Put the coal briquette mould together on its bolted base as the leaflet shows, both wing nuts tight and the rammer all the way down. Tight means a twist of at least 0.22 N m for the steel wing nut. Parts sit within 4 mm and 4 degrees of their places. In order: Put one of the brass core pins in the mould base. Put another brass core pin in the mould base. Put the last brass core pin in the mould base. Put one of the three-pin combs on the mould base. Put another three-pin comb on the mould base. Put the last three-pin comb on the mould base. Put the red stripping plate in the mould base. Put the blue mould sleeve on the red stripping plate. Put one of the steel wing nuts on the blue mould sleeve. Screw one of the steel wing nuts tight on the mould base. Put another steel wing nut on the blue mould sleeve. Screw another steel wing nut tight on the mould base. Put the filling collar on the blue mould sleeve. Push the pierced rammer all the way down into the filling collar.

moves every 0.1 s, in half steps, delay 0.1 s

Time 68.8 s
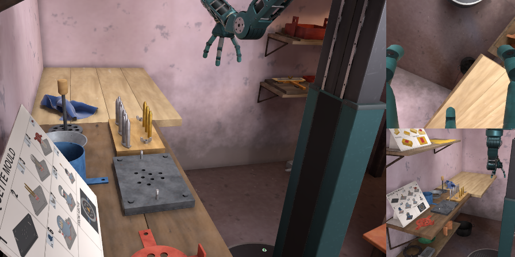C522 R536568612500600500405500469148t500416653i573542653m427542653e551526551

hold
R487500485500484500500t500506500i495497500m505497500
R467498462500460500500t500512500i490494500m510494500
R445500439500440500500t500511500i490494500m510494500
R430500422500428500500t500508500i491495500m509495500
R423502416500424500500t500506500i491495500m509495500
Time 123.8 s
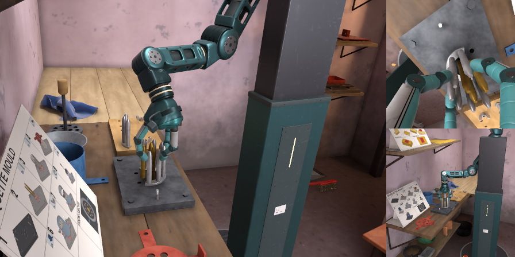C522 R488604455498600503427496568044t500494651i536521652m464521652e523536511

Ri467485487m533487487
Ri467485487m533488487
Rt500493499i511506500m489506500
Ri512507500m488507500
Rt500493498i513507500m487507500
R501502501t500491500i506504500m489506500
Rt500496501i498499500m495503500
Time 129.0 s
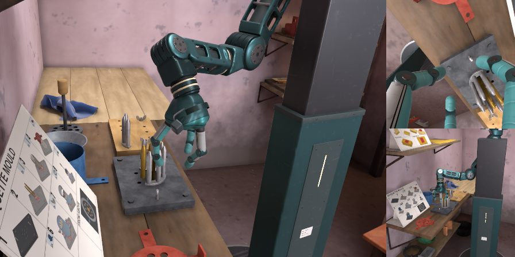C522 R502591429497600503427496568064t500482652i545526652m455526652e538536485

R501500499
hold
hold
hold
hold
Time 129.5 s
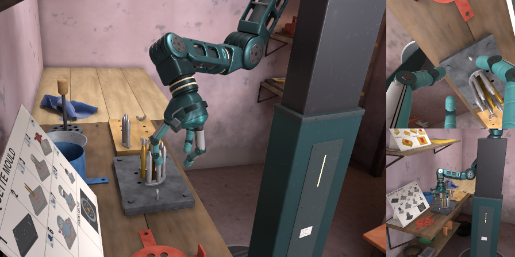C522 R502591428498600503427496568064t500482652i545526652m455526652e537536485

hold
hold
R484502523500526500500
R465506552499552501500
R448510580497572500500
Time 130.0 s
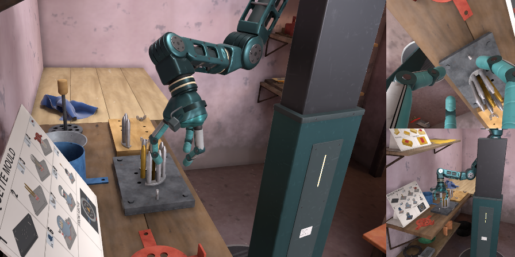C522 R498591434498600503440497580064t500482652i545526652m455526652e539539490

R442510593497578500500
R438510598499580501500
R439508599499576501500
R442504596499572501500
R443500597500570503500
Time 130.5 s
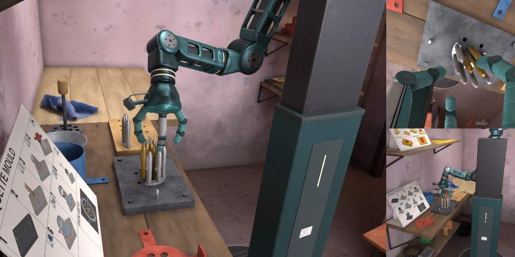C522 R483593459500600501506499600065t500482652i545526652m455526652e543544505

R445496601500566503500
R449494603499564501500
R451494604500562500500
R452494605501562501500
R449498603501562501500
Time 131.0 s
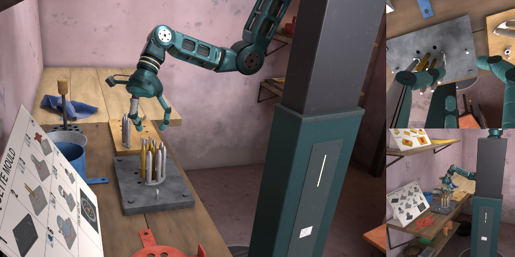C522 R471592484500600500556500583065t500482652i545526652m455526652e544546513

R445502599500560500500
R438506595500560500500
R434510586501560501500
R445512569503548500500
R461512548503534500500
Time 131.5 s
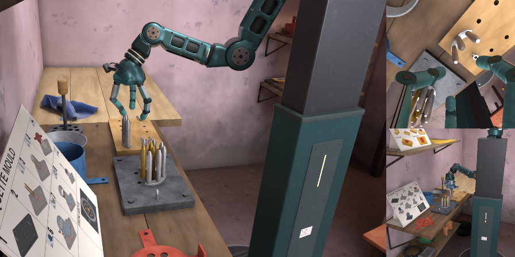C522 R455594510501600499592500538065t500482652i545526652m455526652e537543518

R480506525501518501500
hold
hold
R501500499
R500504500t500501500i497499500m503499500
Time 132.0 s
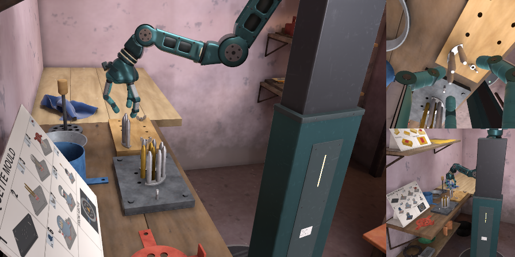C522 R452595513500600500595500531065t500482652i545526652m455526652e535542518

R499518499t500503500i496497500m504497500
R499532499
R500538497t500503500i496498500m504498500
R500536497t500504500i496498500m504498500
R500526500i496498500m504498500
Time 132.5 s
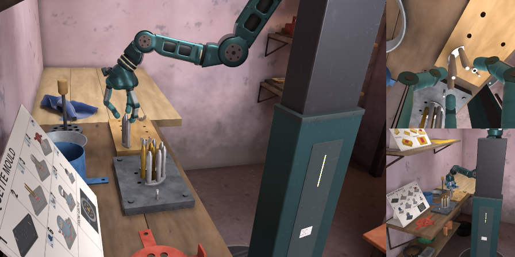C522 R452602513500600500595500531054t500487652i540523652m460523652e535542518

R500514500t500504500i496498500m504498500
Rt500504500i501500500m504498500
R500502500t500504500m500500501
Rt500504500i501500500m499500500
Rt500502499i495497500m506497499
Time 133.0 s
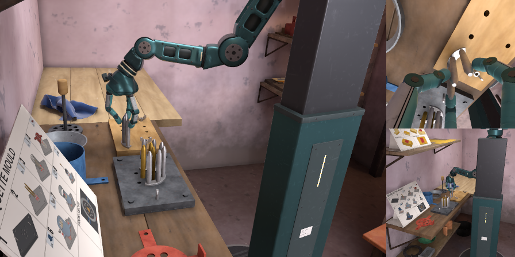C522 R452604513500600500595500531047t500492652i539522652m463521653e535542518

Rt500507495i487492497m514492496
Rt500509494i484491496m518490495
R500494500t500512493i480489495m521488494
R500470500t500512493i479488494m522488493
R493444499t500513492i477487493m523487492
R466444490501498501500t500515491i474486492m525486491
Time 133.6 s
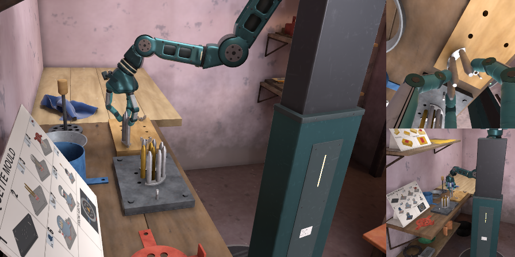C522 R452599513500600500595500531044t500493651i538522652m465520652e535542518

R435458482t500517490i472484490m528484489
R431482483500498500500t500517489i470483489m529483488
R444498490500498500500i470483489
R471504496i470483489
hold
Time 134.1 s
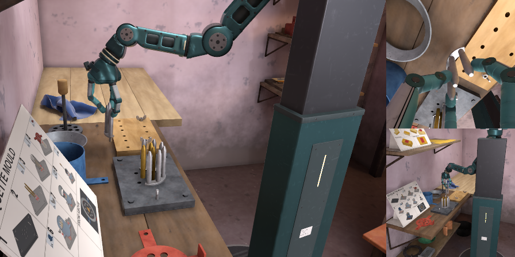C522 R438595510500600501595500532043t500494650i538522652m465520652e521534517

hold
R504496501
hold
hold
hold
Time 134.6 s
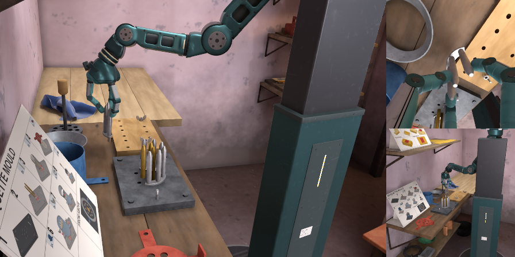C522 R438595510500600501595500532043t500494650i538522652m465520652e521534517

R499498501
R500498500
hold
Rt500516491i470484489
hold
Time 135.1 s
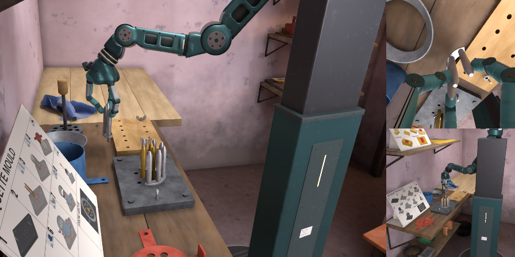C522 R438595510500600501595500532043t500494650i538522652m465520652e521534517

B497500500
Rt500516490i470484489m529484488 B487500500
Ri470484489m529484488 B472500500
Ri470484488m529484488 B458500500
Ri470484488m529484488 B447500500
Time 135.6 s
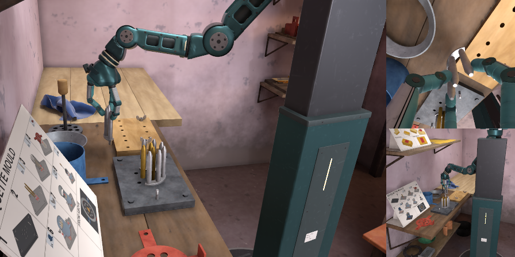C522 R443596499500600500595500532043t500494651i538522652m465520652e526534508

Ri470484489m529484488 B441500500
Ri470484489m529484488 B439500500
Ri470484489m529484488 B440500500
Ri470484489m529484488 B445500500
Ri470484489m529484488 B455500500
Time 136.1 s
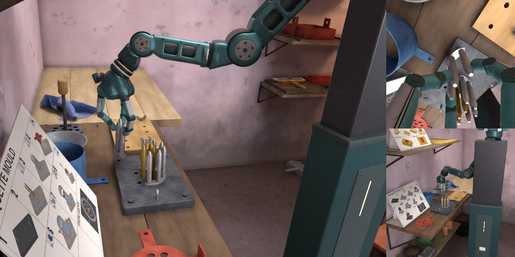C522 R458595471500600501595500532043t500494651i537522652m465520652e540534480

Ri470484489m529484488 B467500500
Ri470484489m530484488 B482500500
R497498506499500499500t500515491i470484489m530484488
R496500510i469484489m530484488
Ri469484489m529484488
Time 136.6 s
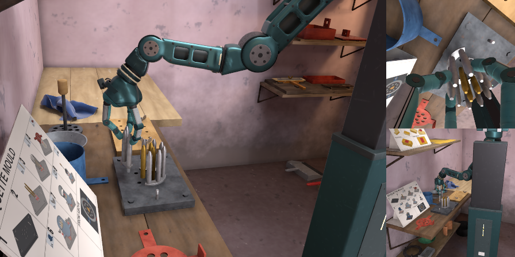C522 R461595465500600501595500532043t500494651i537522652m465520652e544534472

Ri469484489m529484488
Ri469484489m529484488
Ri469484489m530484488
Ri469484489m530484488
Ri469484488m530484487
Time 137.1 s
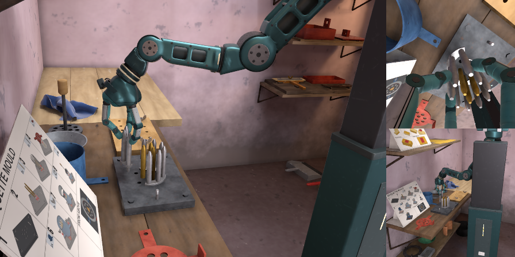C522 R461595465500600500595500532043t500494651i537522652m465520652e544534472

Ri469484488m530484487
Ri469484488m530484487
R504496496i469484488m530484487
R522494479500502500500i469484488m530484487
R540496466i469484488m530484487
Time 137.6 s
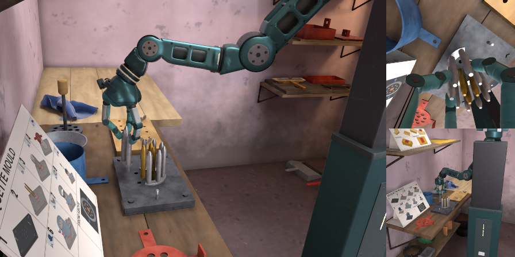C522 R463595463500600500595500532043t500494651i537522652m465520652e545535472

R543508468500502500500i469485488m530484487
R533514482500504500500i469485488m530484487
R518512492i469485488m530484487
Ri469485488m530484487
R500498500i469485488m530484487
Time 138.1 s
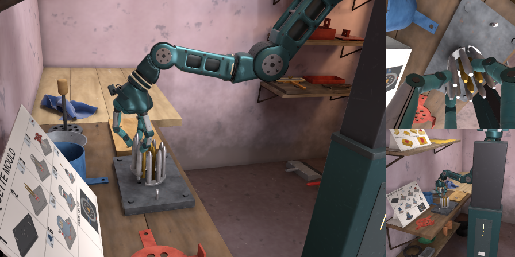C522 R469598459500600500595500530043t500494651i537522652m465520652e552539470

Ri469485488m530484487
R503496500500500497500i469485488m530484487
R501496499501500496500i469485488m530484487
R500496497503500494500i469485488m530484487
Rt500514492i469485488m530484488
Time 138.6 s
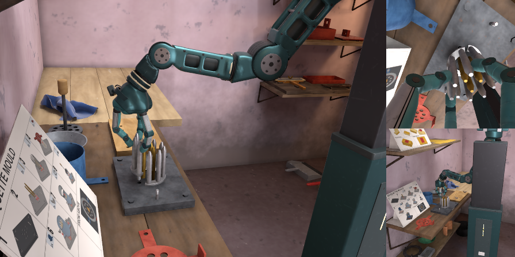C522 R469598459502600501595497530043t500494651i537522652m465520652e550538470

Ri469485488m530484488
Ri469485488m530484487
Ri469485488m530484487
Ri469485488m530484487
Ri469485488m530484488
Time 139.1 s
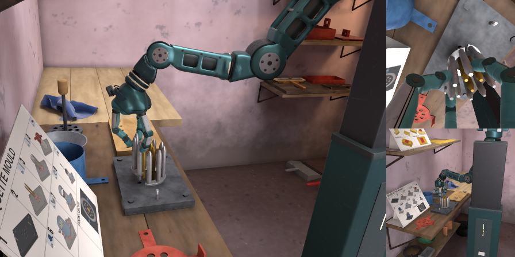C522 R469597459503600501595497530043t500494651i537522652m465520652e550538469

R503498500i469485488m530484488
R503496500i469485488m530484487
Ri469485488m530484487
Ri469485488m530484487
Ri469485488m530484487
Ri469485488m530484487
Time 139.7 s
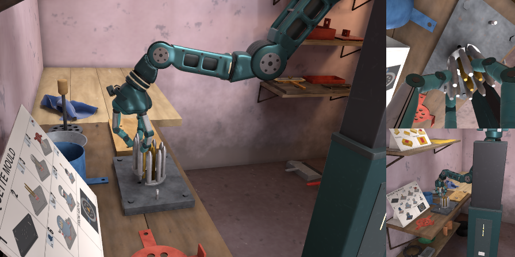C522 R469597459503600501595497530043t500494651i537522652m465520652e550538469

R500500500i469485488m530484487
R499504499i469485488m530484487
R499506499i469485488m530484487
R500506500i469485488m530484487
R501508501i469485488m530484487
R500508500i469485488m530484487
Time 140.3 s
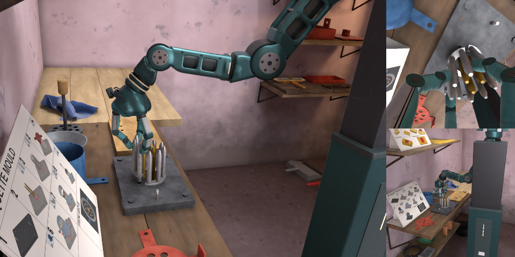C522 R469600459503600501595497530043t500494651i537522652m465520652e550538469

R500508500i469485488m530484487
R500508500i469485488m530484487
R501508501i469485488m530484487
R501506501i469485488m530484487
R503508500i469485488m530484487
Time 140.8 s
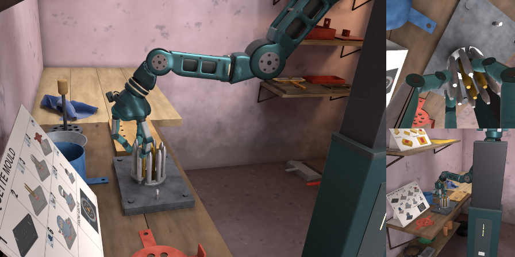C522 R469602459503600501595497530043t500494651i537522652m465520652e550538469

R501508499i469485488m530484487
R501504499t500513492i469485488m530484487
R500500500i469485488m530484488
Ri469485488m530484488
Ri469485488m530485487
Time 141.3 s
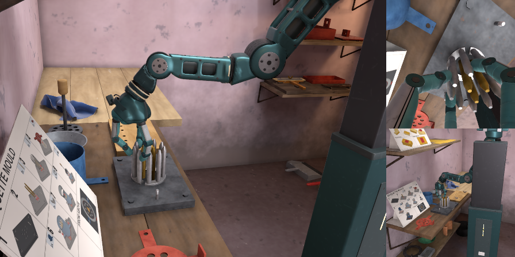C522 R469604459503600501595497530043t500493651i537521652m465520652e549538469

Ri469485488m529485487
Rt500492499i508505500m489506500
Ri512507500m488507501
Rt500493498i513507500m486508501
R503504500t500495500i512507499m492505500
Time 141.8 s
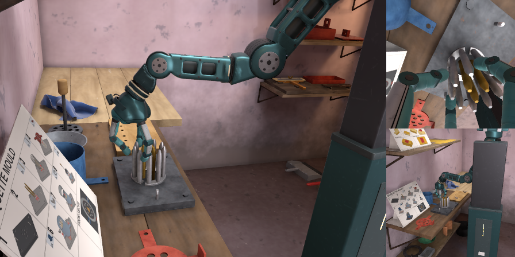C522 R469603459503600501595497530063t500486649i546527652m455526653e549538469

R503504500t500499502i505503500m500500499
Rt500501502i498499501m504498500
Ri489494501m504498500
Rm503498500
Ri492495500
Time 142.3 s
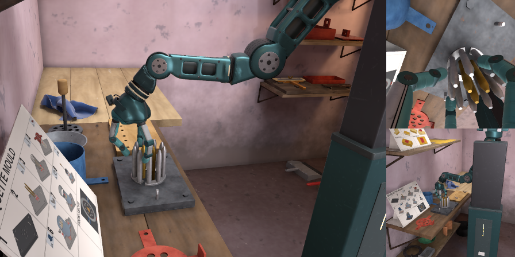C522 R469604459503600501595497530059t500485651i541524653m457525652e549538469

Ri495497500
hold
hold
R500482500
R500466500
R499462499
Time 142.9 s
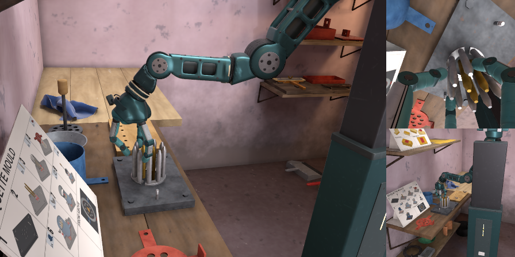C522 R469601459503600501595497530056t500485651i539522653m457525652e550538469

R500468500
R500480500t500498501
hold
Rt500498501
Rt500498501
R501498496500498500500t500494501i497498500m502499501
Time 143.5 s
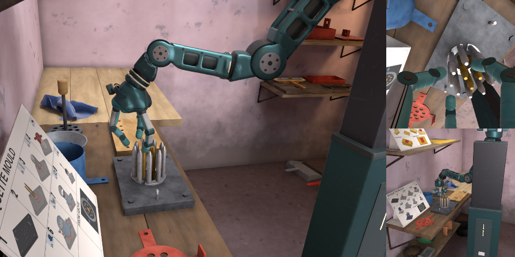C522 R469596459503600501595497530057t500483652i538522653m457525652e550538469

R510490471499490504500i492496500m507496500
R520480442497480506500i489494500m510494500
R530474419498470509500i489494500m511494500
R537472409496466510500i489494500m510494500
R545478406495464512500i495497500m511494500
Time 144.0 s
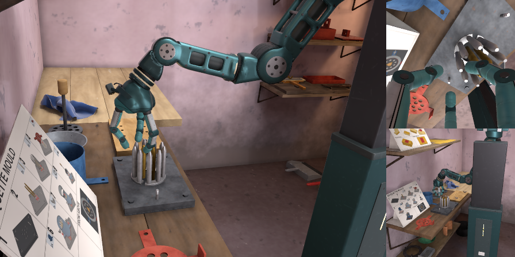C522 R473592446498600500589502545043t500478653i526515653m468519653e556541466

R551488411496464513500i495497500m511494500
R560502420498462511500t500503499i496497499m503498499
R569514428498462511500t500508496i488493495m507496496
R573526432499464513500t500499500i499499500m503498500
R575536433499464513500
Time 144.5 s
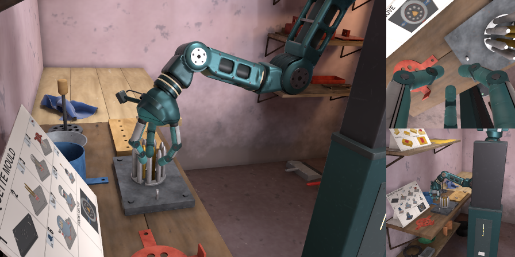C522 R488592424487599496568512572022t500483651i515509650m480512651e570546463

R568542432502464513500
R562546429502464513500
R556550427502464513500
R552554426502464513500
R551552427503464514500
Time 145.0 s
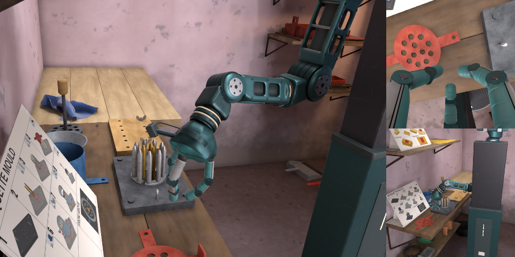C522 R506605403476597492536517592028t500478653i519511653m480511652e579548463

R549550431503466514500
R540542444502474513500
R528532461500482508500
R515518481500490503500
R505506494500496500500
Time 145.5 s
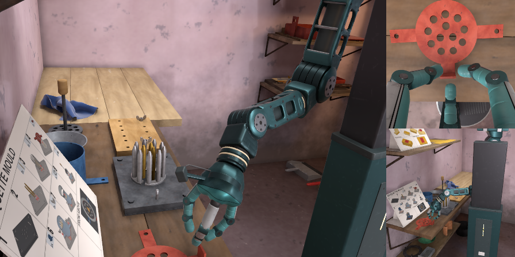C522 R514615390469594489515516598028t500478653i519511653m480511652e580548459

hold
hold
R502516504500498500500t500505500i495497500m504498500
R503534506500496500500
R504544504t500505500i495497500m504497500
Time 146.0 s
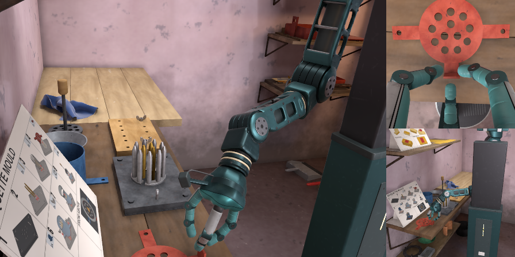C522 R515618391470595489513516598021t500481653i516509653m483510653e579548459

R501542501t500505500i495497500m505497500
R501534501t500505500i495497500
R500524500t500505500i495497500m505497500
R500514500t500505500i495497500m501500500
R500504500t500506500i495497500
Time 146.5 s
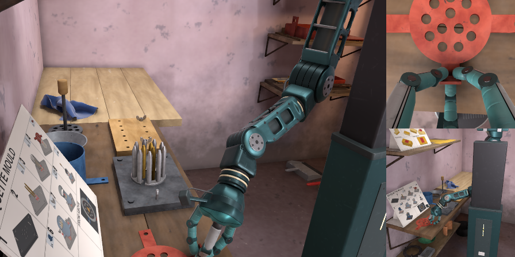C522 R515626391470595488513516598008t500488653i510506653m487507653e577547457

Rt500501499i494497499
Rt500511493i485492490m517490490
Rt500520487i476486480m529484480
Rt500521487i475486478m530483478
Rt500519489i476487480
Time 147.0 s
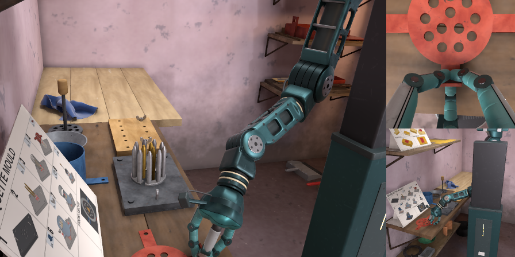C522 R515626391470595489513516598001t500493651i505503652m488507652e577547457

Rt500519488i476487479
Ri475486479m530482477
R500496497t500520487i474486478m531482476
Ri474486477m531482475
Ri473486476m532481474
Rt500521486i472485476
Ri472485475m533480473
R499482501t499522485i471485474m534480472
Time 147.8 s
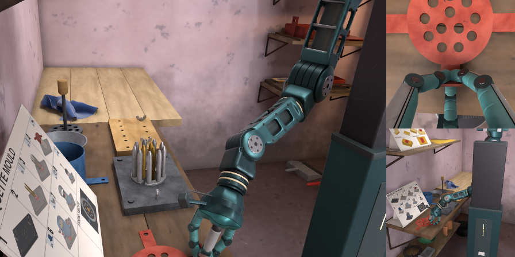C522 R515626391470595489513516598001t500493651i505503652m488507652e577547457

R499458504t499523485i470485473m534480471
R497438521t499523484i470484472
R494424548t499524482i468483469m536479468
R490420567499502501500t499525482i467483468m537478467
R488420573t499525482i467483468m537478467
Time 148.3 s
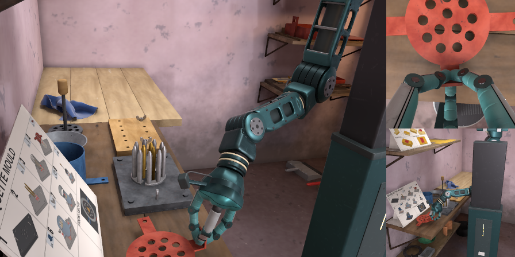C522 R514611399471595488513516598001t500493650i505503652m488507652e583549465

R486426577500502503500t499525483i467483468
R487432580500502503500t499524483i467483468m537478467
R488440584500504503500t499524483i467484468m537478467
R488444590t499524483i467484468m537478467
R487450594t499524483i467484468m537478467
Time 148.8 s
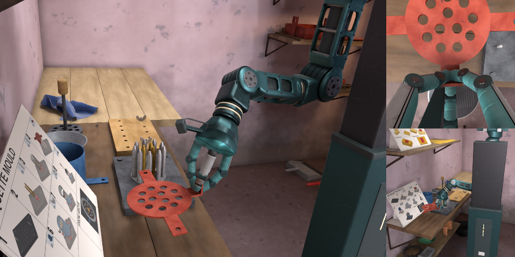C522 R511596418470595489515516598001t500493650i505503652m488507652e590550472

R487456597499502501500t499524483i467484468
R486466598t499524483i467484468
R483474598500502503500t499524483i467484468
R479488600t499524483i467484468m537478466
R475500602500502503500t499524483i467484468m537478466
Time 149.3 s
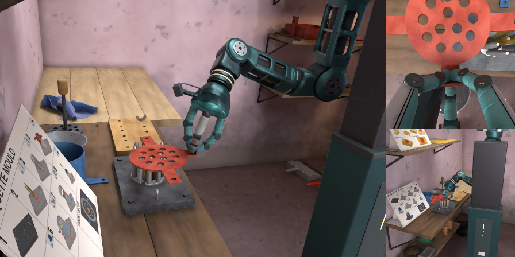C522 R508587444470595489516516597001t500493650i505503652m488507652e591550473

R472512599t499524483i467485468m537478466
R472520596500504503500t499524483i467485468m537478466
R478522577t498524483i467485468m537478466
R485522552t498524484i467485469m537478466
R491516527t498524483i467485469m537478466
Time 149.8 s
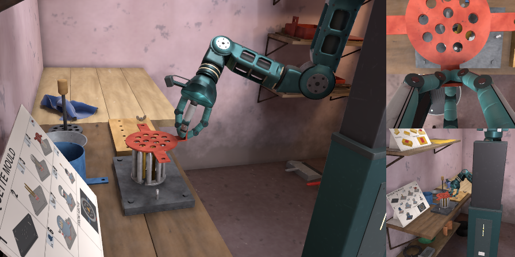C522 R501592468470595489518517597001t500493650i505503651m488507652e585550475

R498506511t498524484i467485469m537478466
Rt498524484i467485469m537478466
R501498499t498524484i467485469m537478466
Rt498524483i467485469m537478465
R501498499500502506500t498524483i467486469m537478465
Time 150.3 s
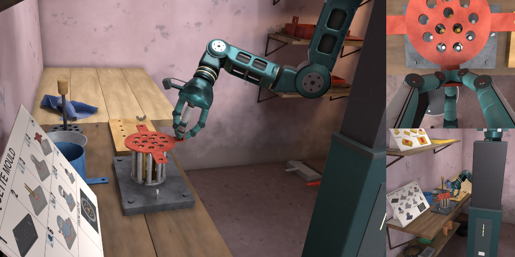C522 R501593469470595490518516597001t500493651i505503651m488507652e585550476

R501500501502506513500t498524483i467486469m537478465
R503506500502508513500t498524483i467486469m537478465
R503514500t498523484i467486469m537478465
R503526500t498523484i467486469m537478465
R500536500t498523484i467486470m537478465
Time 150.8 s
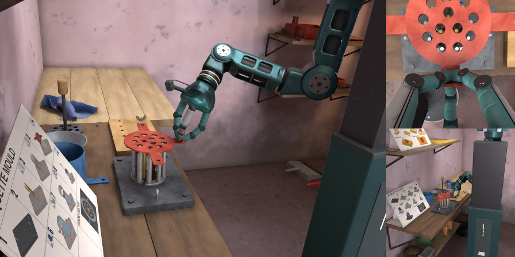C522 R501596469464593493521516596001t500493651i505503651m488507652e589550475

R500544500t498523484i467486470m537478465
R500552500t498523484i467486470m537478465
R501552501t498523484i467486470m537478465
R501548501t498523484i467486470m537478465
R500532500t498523484i467486470m537477465
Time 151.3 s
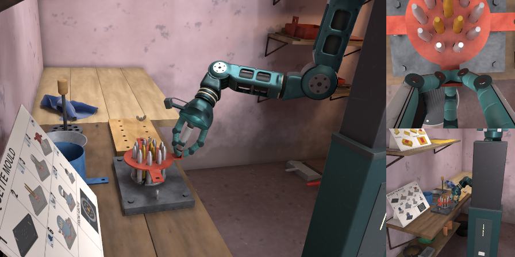C522 R500611469464593493521516596001t500493651i505503651m488507652e588550475

R501514499t498523485i467487470m537477465
Rt498523484i467487470m537477464
Rt498523484i467487470m537477464
R501498501t498523484i467487470m537477464
Rt498523485i467487471m537477465
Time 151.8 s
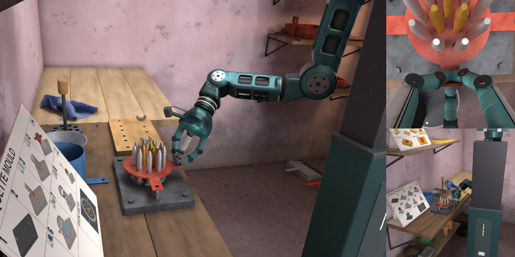C522 R500613469464593493521516596001t500493651i505503651m488507652e588550475

Rt498523485i467487471m537477465
R501496499499500504500t498523485i467487471m537477465
Rt498523485i467487471m537477464
R503500500t498523485i467487471m538477464
R501506501t498522485i467487471m538477464
R501510501t498522485i467488471m537477464
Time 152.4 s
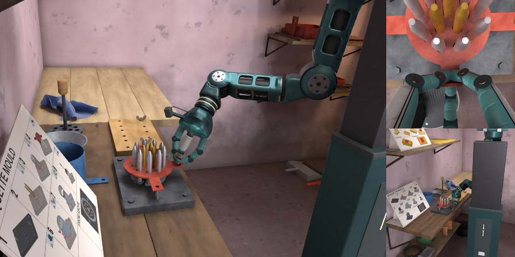C522 R501614469464593493521516596001t500493651i505503651m488507652e588550475

R500508500t498522485i467488471m538477464
R500508500t498522485i467488471m538477464
R500508500t498522485i467488471m538477464
R501508499t498522485i467488471m538477464
R503508500t498522485i467488471m538477463
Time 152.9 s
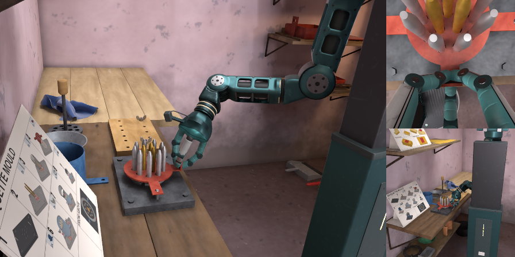C522 R501617469464593493521516596001t500493651i505503651m488507652e587550475

R501508501t497522485i467488471m538477463
R501508501t497522485i467488471m538477463
R500508500t497522485i467488471m538477463
R500508500t497522486i467488472m538477464
Rt497522486i467489472
